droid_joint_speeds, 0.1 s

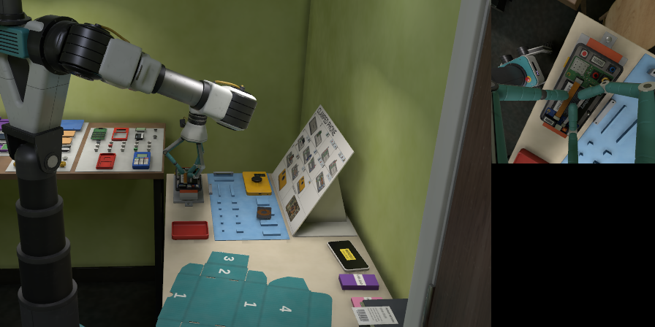R joints 61 37 -81 83 -103 79 -85, 492 -108 833, -12 11 -99, 62 -77 -16, 17, tips 0 -15 167, 13 8 168, -12 7 168. Torso joints 461. Base. Camera -913 -1261 1677, 77 50 -39, 56 -82 4

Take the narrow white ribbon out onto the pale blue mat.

[0.05, -0.17, 0.01, -0.17, 0.00, 0.03, 0.00, 0.96, 0.000, 0.030, 0.000, -0.021, -0.015, 0.001, 0.027, -0.017, 0.000, 0.000, 0.000, 0.000, 0.00]
